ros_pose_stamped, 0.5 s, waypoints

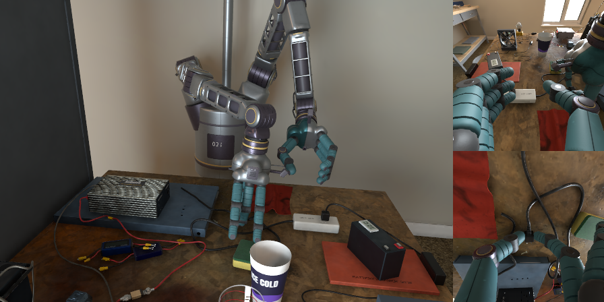R 875 179 39, 9 -12 -99, 99 12 7, 20, tips 0 -23 232, 37 161 210, 0 25 235, -37 163 208. L 781 391 186, 91 -2 -41, -2 -100 0, 73, tips 0 53 232, 37 -48 234, 0 -49 235, -37 -48 234. Camera 1877 241 666, -92 -11 -37, -13 99 2
right_pose: {position: {x: 0.8747, y: 0.1792, z: 0.0391}, orientation: {x: 0.663, y: 0.745, z: -0.015, w: 0.073}}
right_gripper: {position: 0.0197}
right_thumb: {thumb_x: 0.0000, thumb_y: -0.0234, thumb_z: 0.2321}
right_index: {index_x: 0.0368, index_y: 0.1608, index_z: 0.2097}
right_middle: {middle_x: 0.0000, middle_y: 0.0246, middle_z: 0.2354}
right_ring: {ring_x: -0.0368, ring_y: 0.1629, ring_z: 0.2075}
left_pose: {position: {x: 0.7815, y: 0.3908, z: 0.1855}, orientation: {x: 0.840, y: -0.008, z: 0.543, w: 0.006}}
left_gripper: {position: 0.0729}
left_thumb: {thumb_x: 0.0000, thumb_y: 0.0526, thumb_z: 0.2316}
left_index: {index_x: 0.0368, index_y: -0.0484, index_z: 0.2344}
left_middle: {middle_x: 0.0000, middle_y: -0.0487, middle_z: 0.2345}
left_ring: {ring_x: -0.0368, ring_y: -0.0485, ring_z: 0.2343}

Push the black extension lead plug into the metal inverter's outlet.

right_pose: {position: {x: 0.8786, y: 0.1244, z: 0.0742}, orientation: {x: 0.679, y: 0.729, z: -0.027, w: 0.086}}
right_gripper: {position: 0.0040}
right_thumb: {thumb_x: 0.0000, thumb_y: 0.0056, thumb_z: 0.2192}
right_index: {index_x: 0.0369, index_y: 0.1404, index_z: 0.2241}
right_middle: {middle_x: 0.0000, middle_y: -0.0211, middle_z: 0.2126}
right_ring: {ring_x: -0.0369, ring_y: 0.1438, ring_z: 0.2219}
left_pose: {position: {x: 0.7615, y: 0.2879, z: 0.1724}, orientation: {x: 0.835, y: -0.093, z: 0.539, w: 0.061}}
left_gripper: {position: 0.0432}
left_thumb: {thumb_x: 0.0000, thumb_y: 0.0313, thumb_z: 0.2296}
left_index: {index_x: 0.0369, index_y: -0.0326, index_z: 0.2334}
left_middle: {middle_x: 0.0000, middle_y: -0.0318, middle_z: 0.2335}
left_ring: {ring_x: -0.0369, ring_y: -0.0326, ring_z: 0.2333}
